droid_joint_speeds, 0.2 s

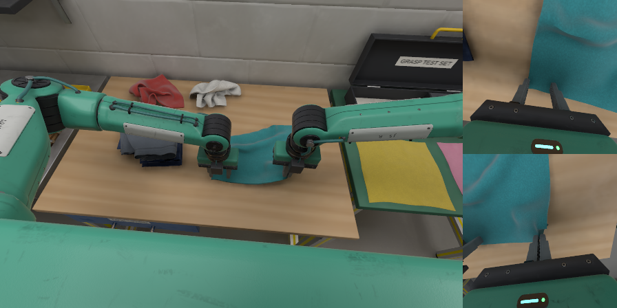R joints 86 38 -110 122 -105 73 -92, 439 -132 869, -1 1 -100, -4 -100 -1, 3. L joints 74 29 -103 114 68 -77 88, 445 70 818, 0 0 -100, 0 -100 0, 44. Torso joints 661. Base. Head 5 57. Camera 125 6 1438, 54 5 -84, 9 -100 0

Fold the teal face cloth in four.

[0.00, 0.00, 0.00, 0.00, 0.00, 0.00, 0.00, 1.00, -0.02, -0.01, -0.01, -0.02, -0.02, 0.01, 0.00, 0.60, 0.000, 0.000, 0.000, 0.00, 0.00, 0.00]
